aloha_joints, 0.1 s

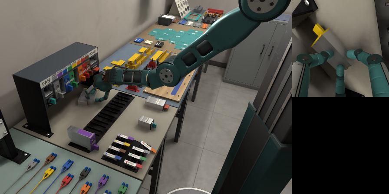R joints 35 31 42 -57 -24 -82, 573 -359 34, 51 -16 -85, -13 96 -26, 33, tips 0 -25 152, 21 12 153, -22 13 153. Torso joints 811. Base. Camera 395 551 684, -8 -81 -58, -100 4 7
[0.606, 0.542, 0.732, -0.987, -0.418, -1.439, 0.22, 0.000, -0.025, 0.152, 0.021, 0.012, 0.153, -0.022, 0.013, 0.153, 0.811, 0.000, 0.000, 0.000]

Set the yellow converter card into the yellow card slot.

[0.608, 0.566, 0.662, -1.057, -0.393, -1.356, 0.23, 0.000, -0.025, 0.153, 0.022, 0.012, 0.153, -0.022, 0.012, 0.153, 0.811, 0.000, 0.000, -0.001]
